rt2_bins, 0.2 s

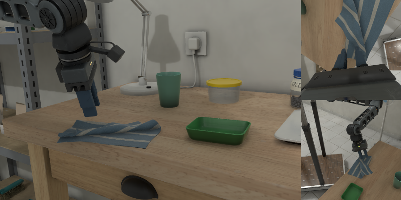R 512 -533 863, 34 -15 -93, -91 19 -36, 27. Camera -199 -550 1042, 96 -16 -24, -18 -98 -5

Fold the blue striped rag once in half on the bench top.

0 137 94 128 135 157 171 145
